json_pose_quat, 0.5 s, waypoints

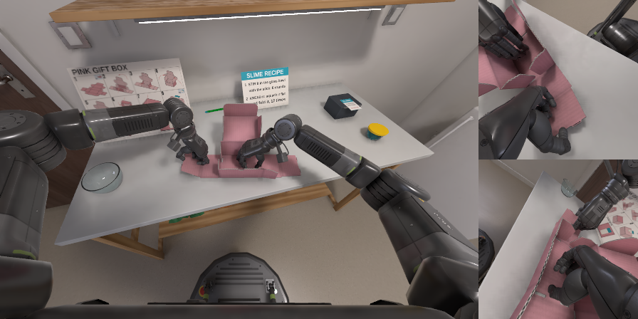R 479 -42 817, 1 -1 -100, 10 100 -1, 30, tips 15 23 124, 21 66 124, 4 69 124, -13 73 122, -27 74 110. L 489 196 826, -1 52 -85, -1 85 52, 29, tips 18 -15 109, 17 -75 107, 6 -44 74, -10 -40 66, -21 -39 59. Base. Head 0 48. Camera 106 3 1332, 62 0 -79, 0 -100 0
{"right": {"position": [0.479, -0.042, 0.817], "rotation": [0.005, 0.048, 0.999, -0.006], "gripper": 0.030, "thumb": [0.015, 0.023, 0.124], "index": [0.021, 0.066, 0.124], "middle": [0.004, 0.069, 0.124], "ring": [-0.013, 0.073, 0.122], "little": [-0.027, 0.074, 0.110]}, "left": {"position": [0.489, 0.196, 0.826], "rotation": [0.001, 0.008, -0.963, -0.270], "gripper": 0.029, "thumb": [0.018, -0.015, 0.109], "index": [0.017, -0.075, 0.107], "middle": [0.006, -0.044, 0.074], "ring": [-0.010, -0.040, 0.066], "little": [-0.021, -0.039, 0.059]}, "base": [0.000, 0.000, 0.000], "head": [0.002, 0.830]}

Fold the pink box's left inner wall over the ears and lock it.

{"right": {"position": [0.476, -0.043, 0.801], "rotation": [0.001, 0.047, 0.999, -0.003], "gripper": 0.033, "index": [0.021, 0.071, 0.125], "middle": [0.004, 0.071, 0.125]}, "left": {"position": [0.487, 0.187, 0.824], "rotation": [0.001, 0.003, -0.961, -0.276], "gripper": 0.016, "thumb": [0.017, -0.026, 0.099], "index": [0.016, -0.076, 0.107]}, "head": [0.004, 0.832]}
